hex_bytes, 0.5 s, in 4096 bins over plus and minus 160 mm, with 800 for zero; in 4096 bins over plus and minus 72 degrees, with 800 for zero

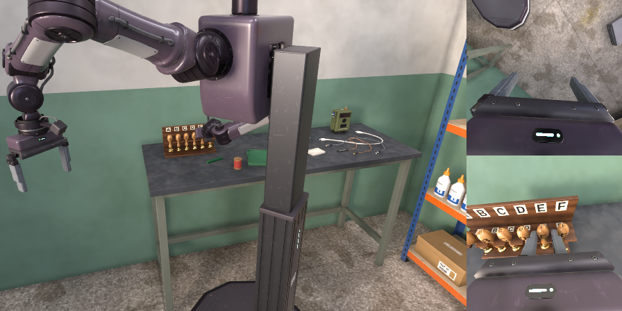R -138 589 1505, -27 51 82, 95 0 31, 29. L -468 402 728, 0 100 0, -47 0 -88, 110. Base. Camera 684, 1 42 91, 100 -2 0

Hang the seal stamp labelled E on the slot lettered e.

77A7FE43B800800800BCF800800800800800800000800800800
